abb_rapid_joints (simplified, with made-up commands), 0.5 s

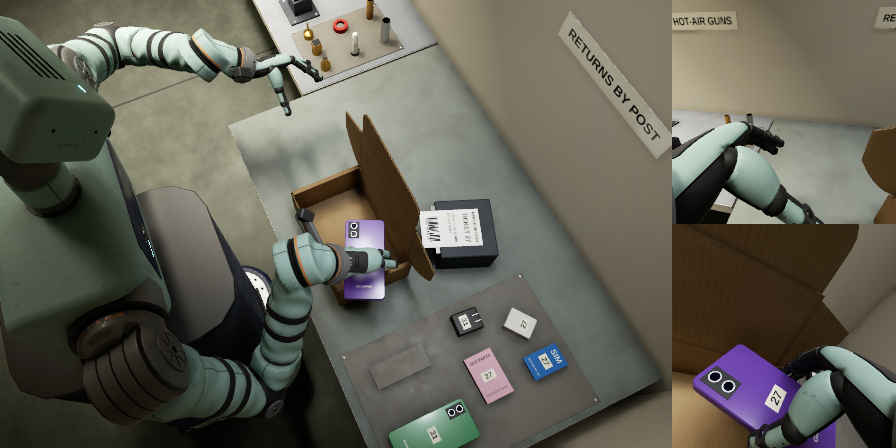R joints 21 11 -17 140 54 -147 112, 412 -154 125, 13 26 -96, 90 -43 1, 67, tips 13 0 105, 18 79 106, 4 80 105. L joints 15 53 -14 141 50 -85 125, 442 199 159, 35 -61 -71, -87 -50 0, 81, tips 13 10 103, 18 -89 104, 3 -89 105. Torso joints 241. Base. Camera 269 -419 1019, 13 36 -92, 91 -40 -3
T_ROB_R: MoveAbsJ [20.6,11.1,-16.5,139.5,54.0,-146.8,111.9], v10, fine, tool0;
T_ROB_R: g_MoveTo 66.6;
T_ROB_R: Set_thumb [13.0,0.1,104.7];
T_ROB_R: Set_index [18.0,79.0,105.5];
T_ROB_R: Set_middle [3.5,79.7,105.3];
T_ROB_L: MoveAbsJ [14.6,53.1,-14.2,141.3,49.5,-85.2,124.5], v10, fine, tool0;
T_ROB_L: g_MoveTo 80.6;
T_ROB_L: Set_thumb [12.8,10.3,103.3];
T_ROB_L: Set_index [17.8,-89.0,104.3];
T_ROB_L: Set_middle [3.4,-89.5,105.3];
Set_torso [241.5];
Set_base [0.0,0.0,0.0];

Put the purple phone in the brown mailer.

T_ROB_R: MoveAbsJ [26.3,16.7,-23.9,133.0,57.2,-128.5,97.8], v150, fine, tool0;
T_ROB_R: g_MoveTo 51.9;
T_ROB_R: Set_thumb [14.5,22.4,104.4];
T_ROB_R: Set_index [17.6,64.5,105.9];
T_ROB_R: Set_middle [3.5,72.2,105.2];
T_ROB_L: MoveAbsJ [14.6,53.1,-14.2,141.4,49.6,-85.2,124.6], v10, fine, tool0;
T_ROB_L: Set_thumb [12.7,10.2,103.3];
Set_base [-0.2,0.0,0.0];
